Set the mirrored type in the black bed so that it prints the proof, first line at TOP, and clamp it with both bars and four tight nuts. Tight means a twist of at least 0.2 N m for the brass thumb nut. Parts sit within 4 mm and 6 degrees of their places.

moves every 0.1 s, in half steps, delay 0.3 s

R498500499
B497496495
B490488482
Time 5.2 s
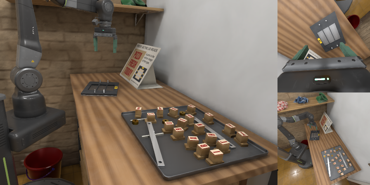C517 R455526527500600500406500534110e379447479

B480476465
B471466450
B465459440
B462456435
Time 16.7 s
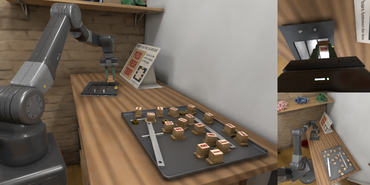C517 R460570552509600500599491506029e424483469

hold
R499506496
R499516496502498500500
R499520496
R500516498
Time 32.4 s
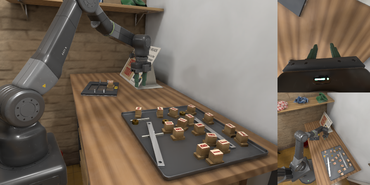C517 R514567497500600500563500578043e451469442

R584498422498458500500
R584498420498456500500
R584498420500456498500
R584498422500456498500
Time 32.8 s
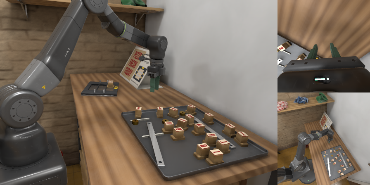C517 R530567483500600500539500592043e461471436

R584498422500458500500
R584500422500458500500
R584498420500456498500
R584498422500456498500
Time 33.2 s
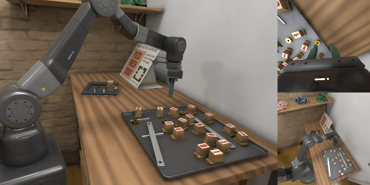C517 R551567464500600500504500600043e472475430

R582498423500462500500
R581500425500470500500
R569498436500480498500
R550498453
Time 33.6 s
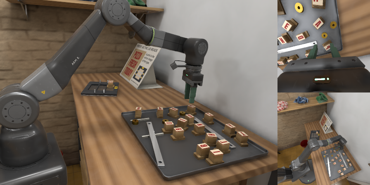C517 R567567450500600500476500597043e483483424

R528498473
R509498487
R500498498
hold
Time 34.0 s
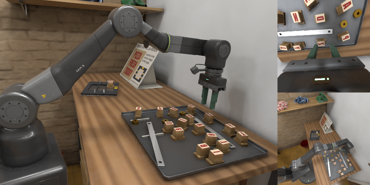C517 R581567437500600500465500594043e492490420

R498498500500498500500
R498498500
hold
R496508501
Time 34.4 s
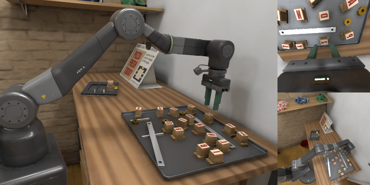C517 R582567436500600500465500594043e492490420

R496524501
R497538503
R496544501
R496540501
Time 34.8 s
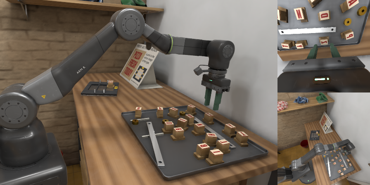C517 R581569437500600500464500593043e492491420

R498530500
R498520500
hold
R496500499
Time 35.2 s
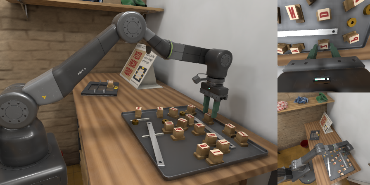C517 R581577437500600500464500593043e494493421

R496498499500500500460
R498498500500500500460
R498498500500500500460
hold
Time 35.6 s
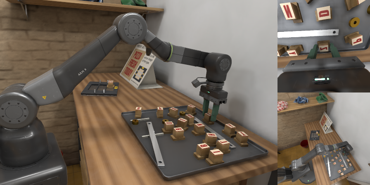C517 R581579437500600500464500593043e494493421

hold
R498498500500500500470
hold
hold
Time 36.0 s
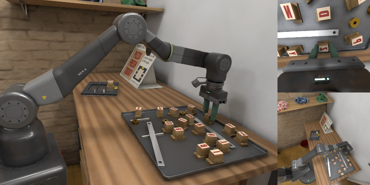C517 R581579437500600500464500593029e494493421

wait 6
R496498501
hold
hold
hold
R498474500
R495446503
R479430517500498498500
R458434533500496500500
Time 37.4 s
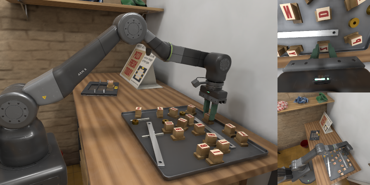C517 R581579437500600500464500593029e493493421

R436456552500490500500
R421480564500482500500
R412496572500476498500
R412498572500472498500
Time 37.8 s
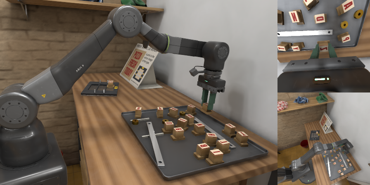C517 R576566442500600500462500592029e486484422

R414498570500472498500
R414498570500472498500
R412498570500472498500
R414498572500470500500
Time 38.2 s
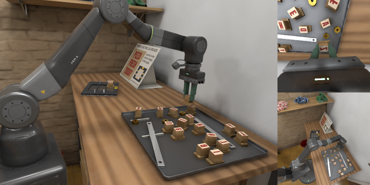C517 R557565457502600500446501584029e473475428

R414498572500470500500
R414500570500472498500
R414498570500472498500
R414498570500472498500
